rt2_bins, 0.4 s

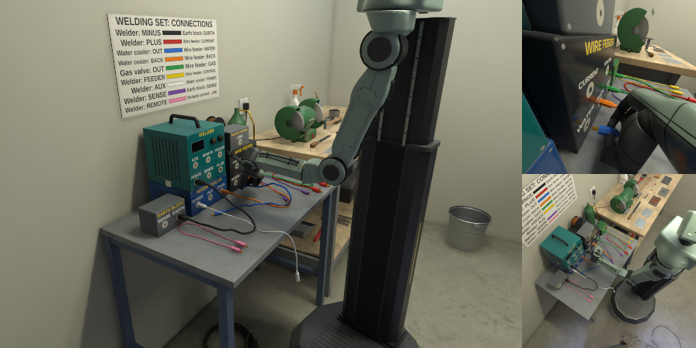R 84 -589 830, 10 -45 -89, -98 -19 -1, 3, tips 20 40 127, 24 69 131, 8 54 75, -14 52 68. Base. Camera 1125 482 1480, -68 -63 -37, -68 73 0

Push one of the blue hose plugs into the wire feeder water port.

0 128 126 127 128 128 128 255 127 121 133 126 134 133 128 129 126 128 129 126 128 128 128
